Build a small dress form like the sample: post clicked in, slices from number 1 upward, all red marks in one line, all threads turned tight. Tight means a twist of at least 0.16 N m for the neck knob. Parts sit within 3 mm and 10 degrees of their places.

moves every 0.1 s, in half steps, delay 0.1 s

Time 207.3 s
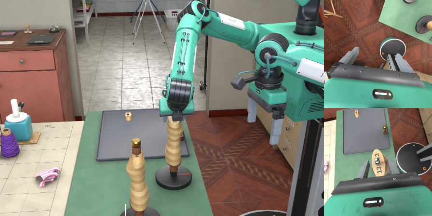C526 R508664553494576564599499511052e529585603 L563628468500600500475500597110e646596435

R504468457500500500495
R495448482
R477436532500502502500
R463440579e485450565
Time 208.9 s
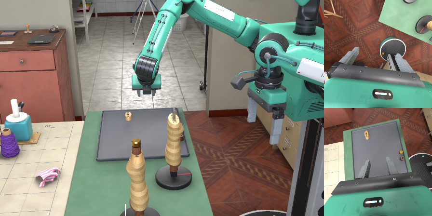C526 R481667614495576564600500507047e518576650 L563628468500600500475500597110e647597435

R465560603e477570590
R462560602500502500500e482582592
R462560602e491574583
R462560602e496574577
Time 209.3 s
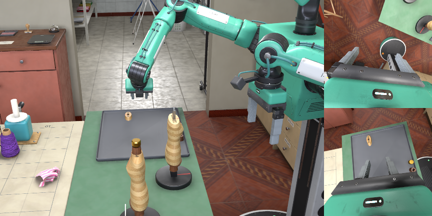C526 R473679635496577564600500506047e514590669 L563628468500600500475500597110e647597434

R464558599e502568572
R464560601500502500500e506572568
R464560601e509572561
R464562601e513570557
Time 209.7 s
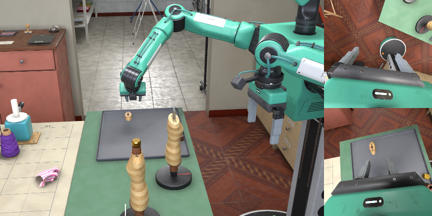C526 R465692655497576564600500505047e515604685 L563628468500600500475500597110e647597434

R464562599500500502500
R468568591e513560537
R476572578e508560525
R487568557e505550512
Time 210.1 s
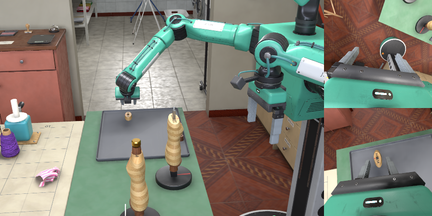C526 R458706675497576564600500504047e518617696 L563628468500600500475500597110e647597435

R495552533e500532500
R499530514e498516494
R500508504
hold
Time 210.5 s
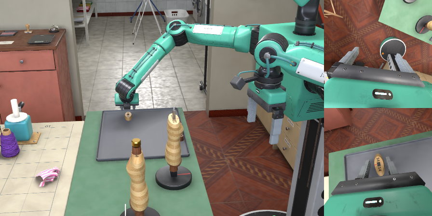C526 R456716682497576565600500505047e518624698 L563628468500600500475500597110e647597435

hold
hold
hold
R502518502500498500500
R501536506500496500500
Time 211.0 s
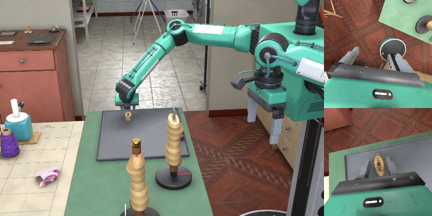C526 R456716682497576564600500505047e518624698 L563628468500600500475500597110e647597435

R502544506
R500536502
R502522500
hold
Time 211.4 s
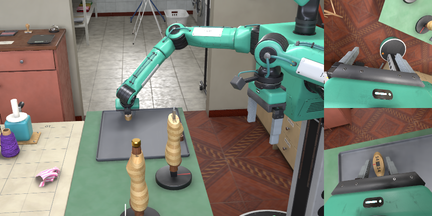C526 R456724682496576564600500506047e518628696 L563628468500600500475500597110e647597435

hold
hold
R502498500500500500471
hold
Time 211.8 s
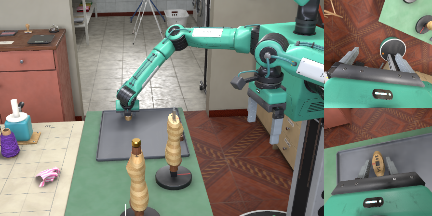C526 R456725682496576564600500507047e518629696 L563628468500600500475500597110e647597435

hold
hold
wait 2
R502466502498498500500e505494514
R500432502498496500500e515482531
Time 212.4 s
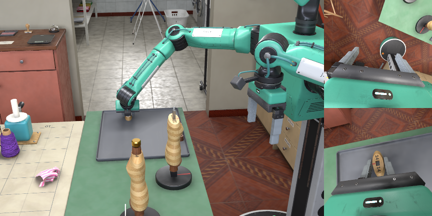C526 R456724682496576564600500507035e518629696 L563628468500600500475500597110e647597435

R500398500500488500500e519458539
R500382498502478500500e521442538 Le498496500
R498372496500464500500e528434544
R498372494500454500500e539440553
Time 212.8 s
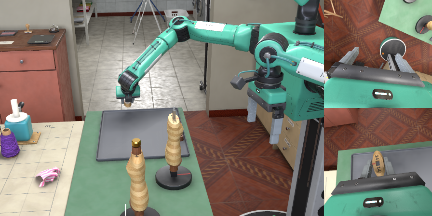C526 R456703682488577563598500519035e522621704 L563628469500600500475500597110e647597435

R498374494500448500500e545444554
R495376492500448500500e546448550
R497382486500448500500e546460546
R500388480502446500500e546468542
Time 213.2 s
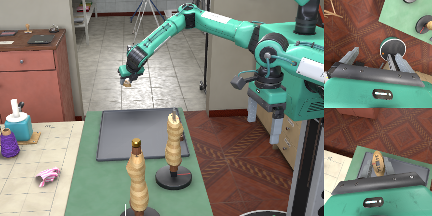C526 R454677680466577554584500553035e532609716 L563628469500600500475500597110e647597435

R505400469502446500500e541474537
R512412457500446500500e537480531
R515424445500446500500e528484522
R521434436500446500500e524488518
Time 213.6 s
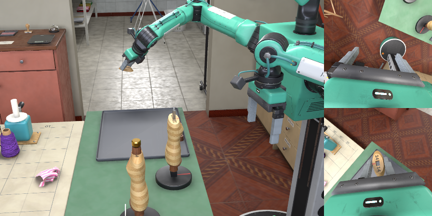C526 R456657672447577537557500582035e541603724 L563628469500600500475500597110e647596435

R526444426500446500500e517490513
R529452419500446500500e513490509
R533460413500444500500e506490501
R536466407498444500500e502490498
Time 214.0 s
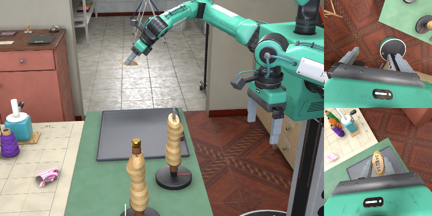C526 R461646656437577514521499598035e545601727 L563628469500600500475500597110e647596435

R540472400498446500500e493492493
R541476396500446500500e487486485
R545482392500446500500e480488480
R547486390498446500500e478486476
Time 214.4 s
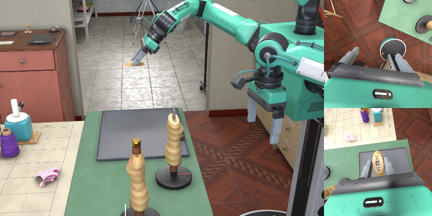C526 R469641635437577489482499598035e544598726 L563628469500600500475500597110e647596435

R549492388498446500500e473484470
R551494385500446500500e467484463
R552498383500444500500e462486455
R554498381498444500500e460488449
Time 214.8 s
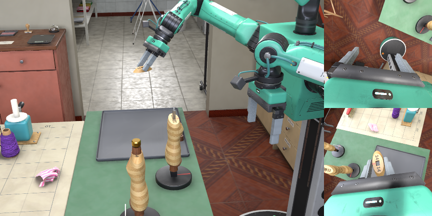C526 R479639611446577466446499584035e539595720 L563628468500600500475500597110e647596435

R554500381498446498500e455490442
R556502383500446498500e452492436
R557502385500444500500e452494432
R555502387498444500500e452502426
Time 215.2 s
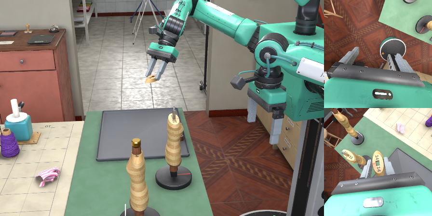C526 R490639587464577447418500557035e530592709 L563628468500600500475500597110e647597435

R555504389498446500500e451508422
R555508393498446498500e453514418
R554510397500446498500
R550512405500448498500
